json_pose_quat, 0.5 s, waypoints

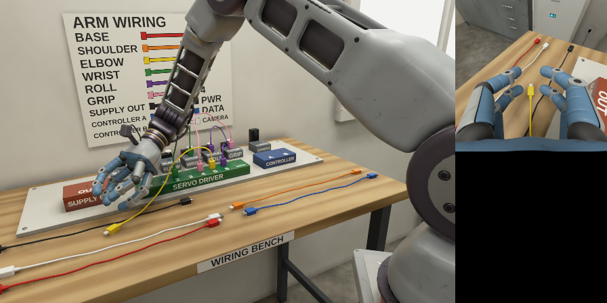R 870 -151 77, 25 83 -51, 96 -29 0, 29, tips 18 -23 147, 18 23 147, -18 23 147, -18 -23 147. Camera 481 345 376, 24 -91 -34, -97 -24 -4
{"arm": {"position": [0.870, -0.151, 0.077], "rotation": [0.298, -0.697, -0.516, -0.398], "gripper": 0.029, "thumb": [0.018, -0.023, 0.147], "index": [0.018, 0.023, 0.147], "middle": [-0.018, 0.023, 0.147], "ring": [-0.018, -0.023, 0.147]}}

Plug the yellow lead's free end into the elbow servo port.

{"arm": {"position": [0.869, -0.144, 0.056], "rotation": [0.281, -0.708, -0.505, -0.406], "gripper": 0.027, "thumb": [0.018, -0.021, 0.147], "index": [0.018, 0.021, 0.147], "middle": [-0.018, 0.022, 0.147], "ring": [-0.018, -0.021, 0.147]}}
